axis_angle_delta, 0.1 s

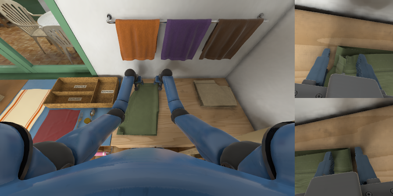R 709 -92 822, 39 21 -90, 6 -98 -20, 42. L 705 73 823, 38 -22 -90, -8 -98 20, 51. Base. Head 0 58. Camera 100 0 1539, 53 0 -85, 0 -100 0

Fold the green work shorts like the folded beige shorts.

right position: -0.2 0.4 -0.1; rotation: 0.83 0.55 0.02 0.7; gripper: 3.4
left position: -0.3 -0.4 -0.2; rotation: -0.24 0.97 -0.01 0.5; gripper: 3.4
base: 0.0 0.0 0.0
